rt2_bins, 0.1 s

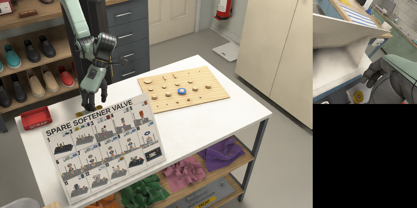R 611 339 170, 0 0 -100, 94 -35 0, 50, tips 20 22 149, 31 91 150, 8 90 150, -13 49 80. Base. Camera 1536 791 1042, -73 -16 -66, -20 98 -1

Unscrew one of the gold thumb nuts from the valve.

0 127 128 124 128 128 128 153 128 130 128 128 125 128 128 126 128 128 128 128 128 128 128
